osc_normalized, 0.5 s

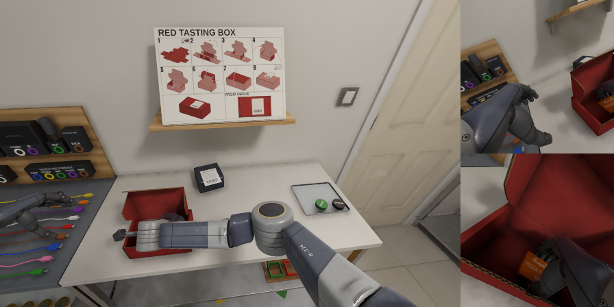R 515 166 838, 2 0 -100, 100 -4 2, 50, tips 15 12 124, 21 77 125, 4 77 125, -12 78 122, -27 73 110. L 497 433 1017, 17 -36 -92, -98 6 -20, 80, tips 15 0 125, 21 -94 125, 4 -94 125, -13 -94 122, -27 -94 107. Base. Head -7 36. Camera 121 -8 1477, 81 -10 -58, -12 -99 0

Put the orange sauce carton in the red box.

[0.001, 0.002, 0.001, -0.002, -0.003, 0.000, -0.29, 0.003, -0.125, 0.011, 0.002, 0.085, 0.003, 0.000, 0.074, 0.001, 0.004, 0.066, 0.006, 0.001, 0.051, 0.000, 0.000, 0.000, 0.000, 0.000, 0.000, 0.000, -0.66, 0.000, 0.000, 0.000, 0.000, 0.000, 0.000, 0.000, 0.000, 0.000, 0.000, 0.000, 0.000, 0.000, 0.000, 0.000, 0.000, 0.000, 0.000, 0.000, 0.000]
